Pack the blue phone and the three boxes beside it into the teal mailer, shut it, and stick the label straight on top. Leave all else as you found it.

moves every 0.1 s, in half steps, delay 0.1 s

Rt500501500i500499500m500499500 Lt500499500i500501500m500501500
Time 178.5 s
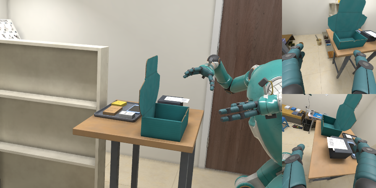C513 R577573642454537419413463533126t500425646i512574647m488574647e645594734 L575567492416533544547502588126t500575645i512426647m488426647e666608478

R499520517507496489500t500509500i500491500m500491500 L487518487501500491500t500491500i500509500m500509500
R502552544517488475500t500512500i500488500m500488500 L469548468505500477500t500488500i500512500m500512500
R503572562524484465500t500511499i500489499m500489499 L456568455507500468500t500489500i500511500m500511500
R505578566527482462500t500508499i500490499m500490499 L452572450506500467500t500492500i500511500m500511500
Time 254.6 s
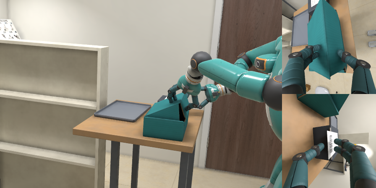C513 R564592622407535493464407510025t500479645i512521647m488520646e648548691 L541578550481579558582546465043t500530645i512472646m488467646e595543456

L496500501501500515500t500495499i500503500m500504500
L496502501503500516500
L498504501502502514500t500496500i500503500m500502500
L499504503501502510500t500496500i500503500m500502500
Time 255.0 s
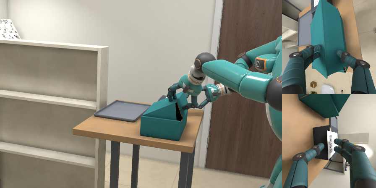C513 R564592622407535493464407510025t500479645i512521647m488520646e648548691 L540577550473576559576555465040t500528644i512474646m488469646e598543454

L499502503t500496500i500504500
Lm500502500
Lt500495499i500504499m500503500
Li500505499
L498500501
L496496501499500496500
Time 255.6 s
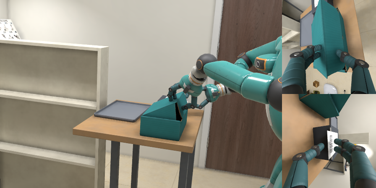C513 R564592622407536493464407510025t500479645i512521647m488520646e648548691 L540577550472575559575556465037t500527645i512475646m488470647e598543454

L492492502497500490500
L490488503496500487500t500495499i500502500m500505499
L489486504496500487500t500497500i500501500m500505499
L489484504495500485500t500500501i500501500
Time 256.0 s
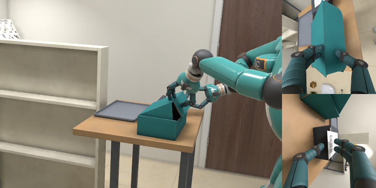C513 R564593622407536493464407510025t500479645i512521647m488520646e648549691 L538575551478579557580549464031t500524644i512478646m488474646e594541457

L489484504495500485500i500499500
L488486502496500487500m500501500
L488488502498500488500t500503501i500496501m500498501
L490490503499500490500t500503500
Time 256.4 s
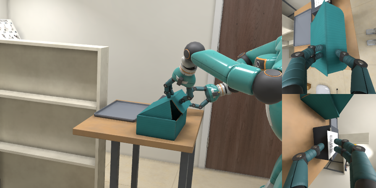C513 R564593622407536493464407510025t500479645i512521647m488520646e648549691 L536572551486582555584540463032t500526645i512477646m488476646e589540460

L492492502498500492500
hold
hold
hold
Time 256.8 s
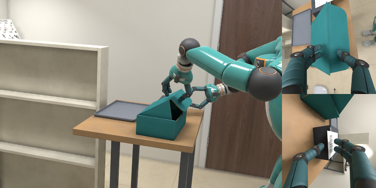C513 R564593622407536493464407510025t500479645i512521647m488520646e648549691 L535570552489583554586535462038t500529645i512474647m488474647e587539462

Lt500499500
hold
L500504500t500499500
hold
Lt500499500
Lt500499500
